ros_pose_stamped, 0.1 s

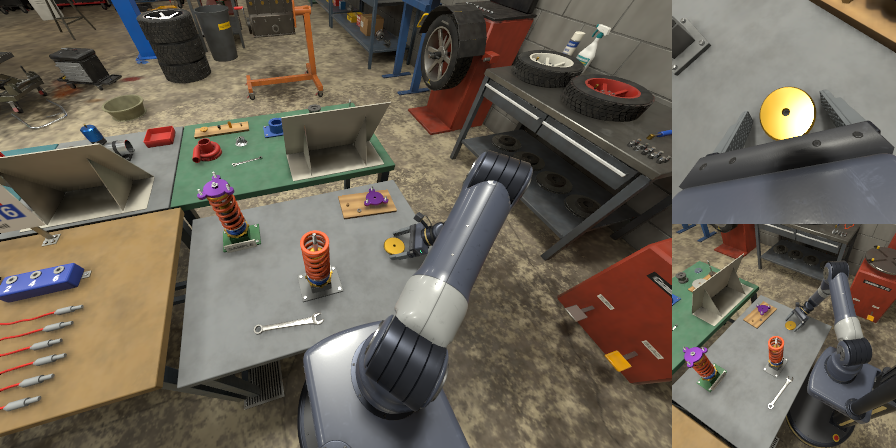R 450 -220 20, 37 65 -67, 87 -50 0, 99. Base. Head -16 52. Camera 14 132 802, 60 -17 -79, -27 -96 0
pose: {position: {x: 0.4502, y: -0.2203, z: 0.0203}, orientation: {x: -0.790, y: -0.458, z: -0.353, w: 0.204}}
gripper: {position: 0.0991}
base: {forward: 0.0000, left: 0.0000, turn_left: 0.000}
head: {pan: -0.272, tilt: 0.902}

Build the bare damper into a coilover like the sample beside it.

pose: {position: {x: 0.4497, y: -0.2205, z: 0.0207}, orientation: {x: -0.790, y: -0.458, z: -0.353, w: 0.203}}
gripper: {position: 0.0701}
